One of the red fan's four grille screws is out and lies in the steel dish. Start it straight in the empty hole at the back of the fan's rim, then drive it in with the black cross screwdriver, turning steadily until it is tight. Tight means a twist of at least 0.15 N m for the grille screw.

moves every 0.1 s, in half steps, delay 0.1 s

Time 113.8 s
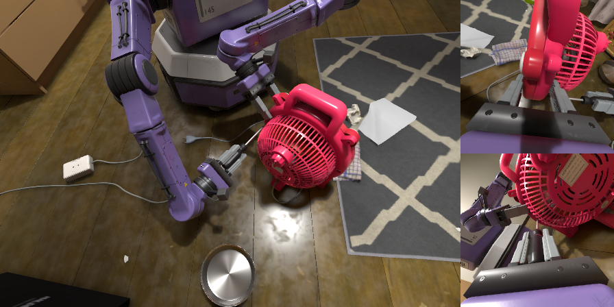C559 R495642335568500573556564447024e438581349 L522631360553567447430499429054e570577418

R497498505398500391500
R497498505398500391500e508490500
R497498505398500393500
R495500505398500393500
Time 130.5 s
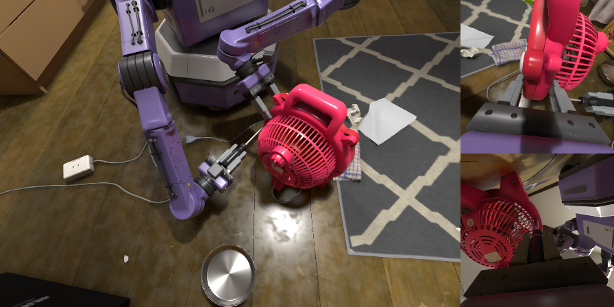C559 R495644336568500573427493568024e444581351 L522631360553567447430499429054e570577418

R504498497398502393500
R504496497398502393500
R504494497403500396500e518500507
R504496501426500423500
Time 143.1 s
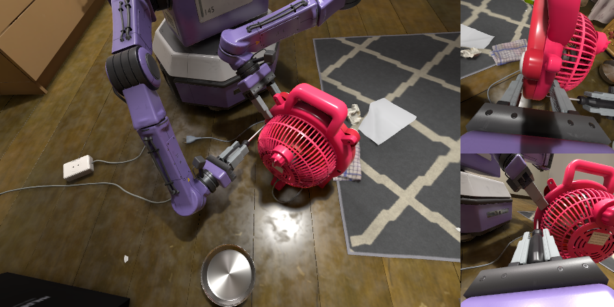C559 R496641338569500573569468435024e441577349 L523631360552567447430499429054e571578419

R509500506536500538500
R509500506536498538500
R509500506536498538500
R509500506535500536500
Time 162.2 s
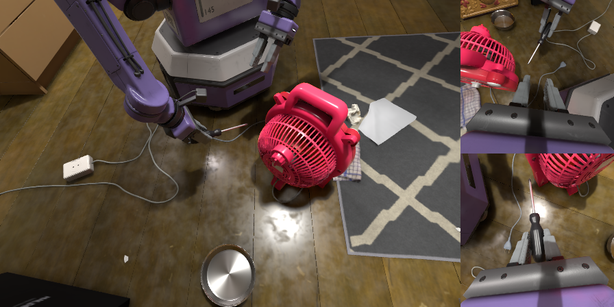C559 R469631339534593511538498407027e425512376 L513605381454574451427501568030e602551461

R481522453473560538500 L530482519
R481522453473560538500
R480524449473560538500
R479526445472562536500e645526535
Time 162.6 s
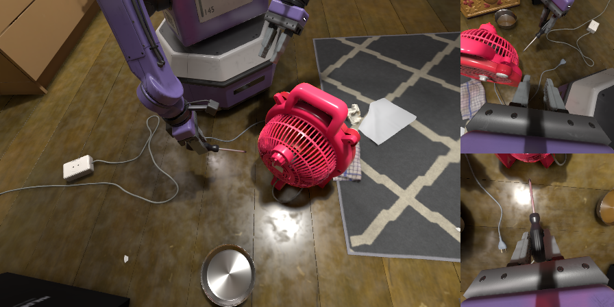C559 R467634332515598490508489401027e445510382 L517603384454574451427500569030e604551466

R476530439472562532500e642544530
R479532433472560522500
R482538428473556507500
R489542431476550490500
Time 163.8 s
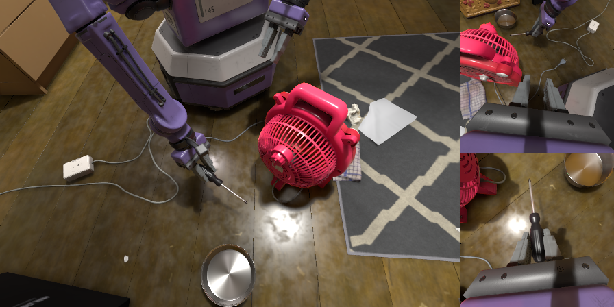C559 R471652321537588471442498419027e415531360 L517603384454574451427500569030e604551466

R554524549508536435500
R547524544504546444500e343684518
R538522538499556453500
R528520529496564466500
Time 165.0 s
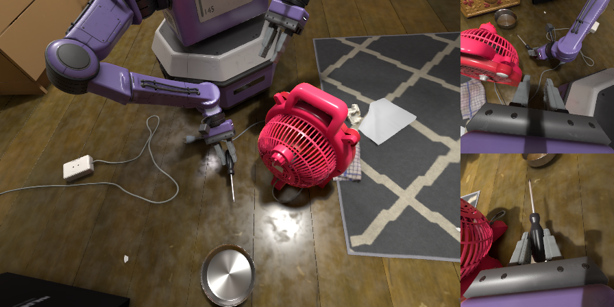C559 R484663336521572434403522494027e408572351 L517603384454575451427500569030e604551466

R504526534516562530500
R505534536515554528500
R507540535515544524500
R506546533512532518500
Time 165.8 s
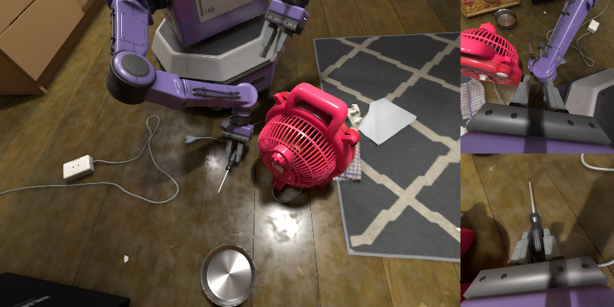C559 R486675345476579443407500538027e437582349 L517603384454575451427500569030e604551466

R500512502500500500500
R500504500
hold
hold
R500502500500500500532 L500500500500500502540
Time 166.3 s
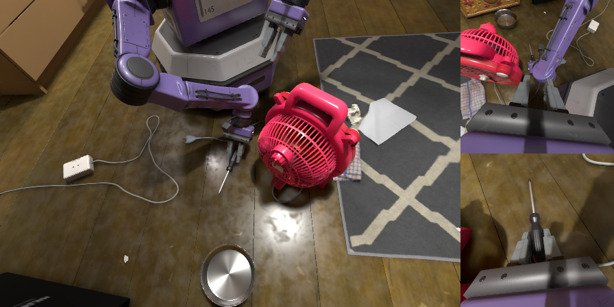C559 R486677346476579443407500538027e438583350 L517603384454574451427500569030e604551466

L500500500500500502540
L500500500500500500540
L500498500500500500524
hold
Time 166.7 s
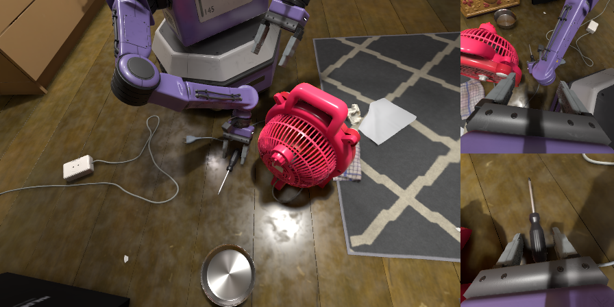C559 R486677346476579443407500538059e438583350 L517603384454574451427500569088e604552466

hold
L500500500
hold
R500496498
R497482494
R493462487
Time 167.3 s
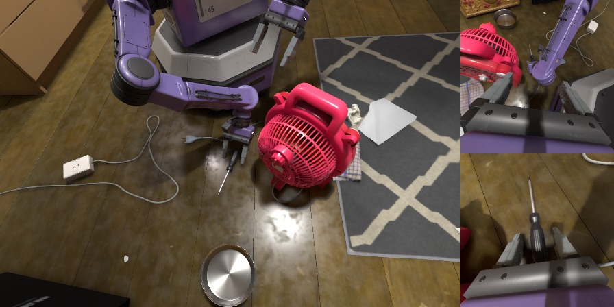C559 R486677346476579443407500538059e438583350 L517603384454574451427500569094e604551466

R483438473
R469418457
R455410444
R449414438
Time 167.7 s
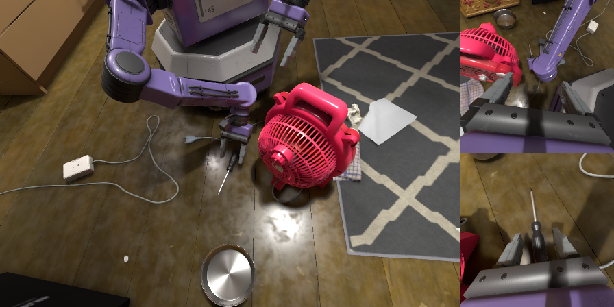C559 R484670342477579443407500538059e434577348 L517603384454574451427500569094e604551466

R453430444
R461448455
R474468472
hold
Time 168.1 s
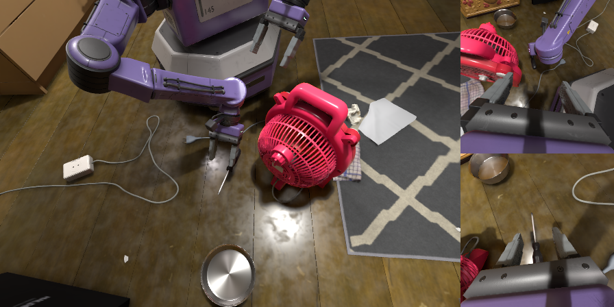C559 R477658334477579443407500538059e422569348 L517603384454574451427500569094e604551466

hold
hold
R500500498
hold
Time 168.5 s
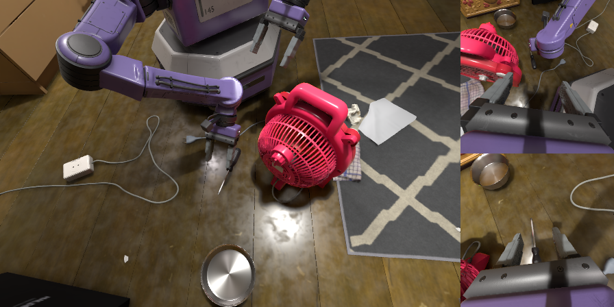C559 R475656332477579443407500538059e419568348 L517603384454574451427500569094e604551466

hold
R500500500
hold
hold
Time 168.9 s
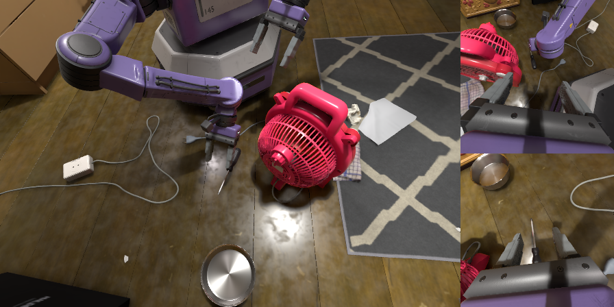C559 R475656332476579443407500538059e419568348 L517603384454574451427500569094e604551466

hold
hold
hold
hold
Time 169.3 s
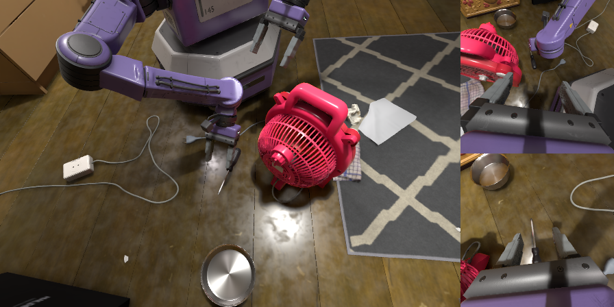C559 R475656332476579443407500538059e419568348 L517603384454574451427500569094e604551466

done
